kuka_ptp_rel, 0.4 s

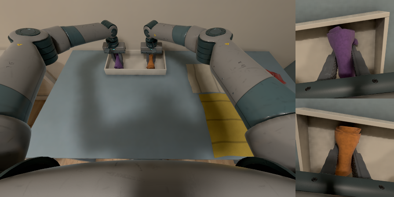R joints 83 3 -102 46 -92 71 -134, 790 -21 852, 12 0 -99, 1 100 0, 28. L joints 84 23 -102 59 87 -69 39, 790 204 852, 12 0 -99, 0 100 0, 30. Torso joints 739. Base. Head 0 58. Camera 127 1 1449, 53 0 -85, 0 -100 0

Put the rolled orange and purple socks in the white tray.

R: PTP_REL {A1 -0.40, A2 -0.28, A3 -0.05, A4 -0.72, A5 -0.06, A6 -0.29, A7 -0.37}
R: GRIP(26.6)
L: PTP_REL {A1 -0.38, A2 -0.15, A3 0.08, A4 -0.46, A5 -0.14, A6 0.22, A7 -0.25}
L: GRIP(29.3)
